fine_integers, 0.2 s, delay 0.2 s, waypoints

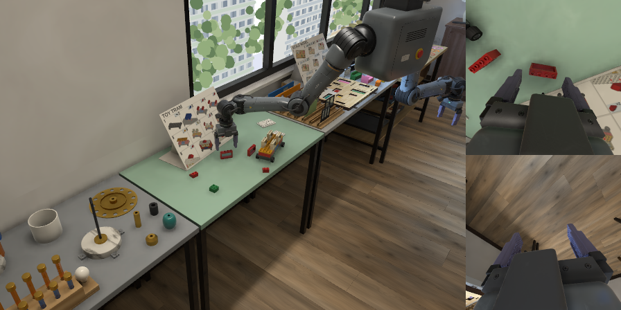R -56 -603 77, 0 0 -100, -97 26 0, 94. L 419 585 71, 0 0 -100, 31 95 0, 84. Base. Camera -943 1493 1080, 69 -48 -54, -57 -82 0
-5565,-60320,7701,-19102,24930,-23,9400,41901,58522,7077,-4859,-30996,30,8413,0,0,0

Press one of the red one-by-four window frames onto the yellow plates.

-5555,-60316,7702,-19101,24929,-24,9400,41874,58513,3340,-4877,-31075,114,6113,19,34,1
